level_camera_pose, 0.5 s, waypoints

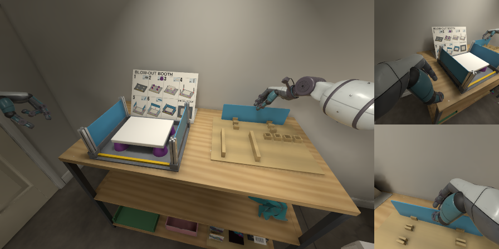R 407 406 740, -52 84 13, 19 -4 98, 14, tips 21 41 153, 30 75 155, 6 75 154. L -617 344 504, 53 82 -20, -35 0 -94, 25, tips 22 -26 154, 22 -90 155, 9 -54 93. Base. Head -9 36. Camera 532, 0 59 81, 100 0 0
R602601435448584513519496598014t500500500i500500500m500500500 L346586376553582480465500406025t500500500i500500500m500500500 B500500500 E500500

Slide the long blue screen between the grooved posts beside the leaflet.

R600605436448584514519496598005t500505499i500494499m500496500 L346586376553582480465500406026 B501500500 E499500
